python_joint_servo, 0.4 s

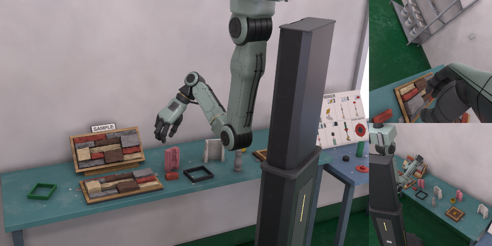R joints 26 -1 117 42 -110 -100, 457 -39 1025, 29 -4 -95, 8 100 -2, 36, tips 19 29 148, 31 85 150, 8 84 150, -13 48 80. Torso joints 828. Base. Camera -587 1273 1802, 54 -74 -39, -80 -59 2
arm.servo_j([0.448, -0.016, 2.046, 0.736, -1.914, -1.748])
arm.gripper.move(0.036)
arm.move_thumb(0.019, 0.029, 0.148)
arm.move_index(0.031, 0.085, 0.150)
arm.move_middle(0.008, 0.084, 0.150)
arm.move_ring(-0.013, 0.048, 0.080)
torso.move(0.828)
base.move(0.000, 0.000, 0.000)

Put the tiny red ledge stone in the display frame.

arm.servo_j([0.395, -0.029, 1.945, 0.639, -1.954, -2.032])
arm.gripper.move(0.039)
arm.move_thumb(0.019, 0.027, 0.149)
arm.move_index(0.031, 0.086, 0.150)
arm.move_middle(0.008, 0.085, 0.150)
